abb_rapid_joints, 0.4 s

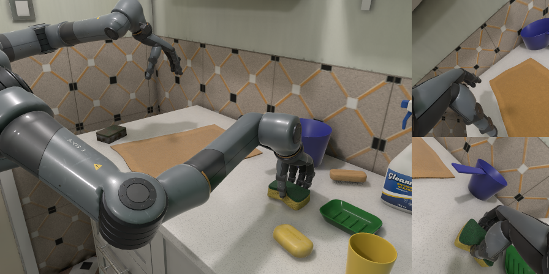R joints 22 60 -16 91 58 -61 7, 636 -425 943, 0 0 -100, 99 15 0, 40, tips 17 18 124, 26 75 125, 6 75 124, -15 72 121. L joints 77 57 -58 115 61 -87 71, 601 81 1156, 0 0 -100, -100 0 0, 96, tips 17 13 122, 29 -106 123, 6 -107 125, -18 -107 121. Torso joints 687. Camera 8 -839 1398, 59 70 -40, 76 -64 0
T_ROB_R: MoveAbsJ [21.8,59.7,-15.8,90.8,58.3,-60.6,7.4], vmax, fine, tool0;
T_ROB_R: g_MoveTo 40.4;
T_ROB_R: Set_thumb [17.2,18.0,123.5];
T_ROB_R: Set_index [26.1,74.7,124.8];
T_ROB_R: Set_middle [5.6,75.1,124.4];
T_ROB_R: Set_ring [-14.9,72.5,121.5];
T_ROB_L: MoveAbsJ [76.7,57.5,-57.6,114.6,60.6,-87.4,71.0], vmax, fine, tool0;
T_ROB_L: g_MoveTo 96.0;
T_ROB_L: Set_thumb [16.8,12.6,122.0];
T_ROB_L: Set_index [29.1,-106.0,123.5];
T_ROB_L: Set_middle [5.6,-106.9,124.6];
T_ROB_L: Set_ring [-18.0,-107.0,121.0];
Set_torso [687.3];

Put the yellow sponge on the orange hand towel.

T_ROB_R: MoveAbsJ [24.1,62.2,-13.6,92.9,60.9,-65.3,8.3], vmax, fine, tool0;
T_ROB_R: g_MoveTo 28.4;
T_ROB_R: Set_thumb [17.3,20.4,123.6];
T_ROB_R: Set_index [26.0,72.0,124.7];
T_ROB_R: Set_middle [5.6,73.1,124.0];
T_ROB_R: Set_ring [-14.3,69.7,121.0];
T_ROB_L: MoveAbsJ [76.7,57.5,-57.6,114.5,60.6,-87.4,71.0], vmax, fine, tool0;
